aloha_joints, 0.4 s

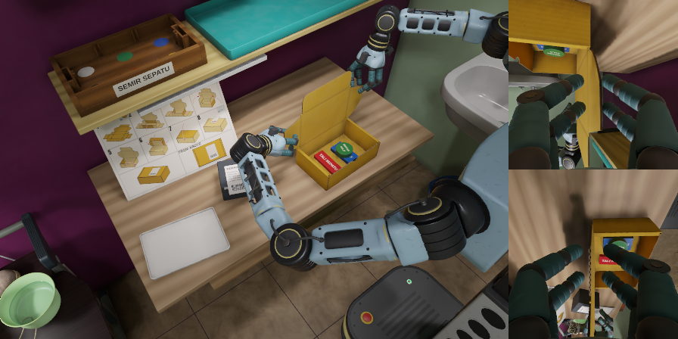R joints 102 30 -104 66 115 -77 -147, 589 -141 963, 1 26 -96, -100 0 -1, 22, tips 19 -19 131, 19 19 131, -19 18 131, -19 -19 131. L joints 50 47 -47 77 113 -65 -157, 582 170 919, 21 -81 -54, 97 25 0, 19, tips 18 17 131, 19 -18 131, -19 -17 131, -19 19 131. Torso joints 658. Base. Camera -45 689 1786, 53 -33 -78, -58 -81 -5
[0.867, 0.825, -0.816, 1.351, 1.964, -1.135, -2.738, 0.17, 0.018, 0.017, 0.131, 0.019, -0.018, 0.131, -0.019, -0.017, 0.131, -0.019, 0.019, 0.131, 1.775, 0.522, -1.821, 1.154, 2.009, -1.352, -2.573, 0.19, 0.019, -0.019, 0.131, 0.019, 0.019, 0.131, -0.019, 0.018, 0.131, -0.019, -0.019, 0.131, 0.658, 0.000, 0.000, 0.000]

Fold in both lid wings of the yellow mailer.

[0.871, 0.794, -0.843, 1.340, 1.948, -1.103, -2.735, 0.10, 0.018, 0.016, 0.131, 0.019, -0.010, 0.131, -0.019, -0.008, 0.131, -0.019, 0.013, 0.131, 1.755, 0.518, -1.824, 1.157, 1.999, -1.329, -2.569, 0.07, 0.019, -0.012, 0.131, 0.019, 0.011, 0.131, -0.019, 0.010, 0.131, -0.019, -0.011, 0.131, 0.658, 0.000, 0.000, 0.000]
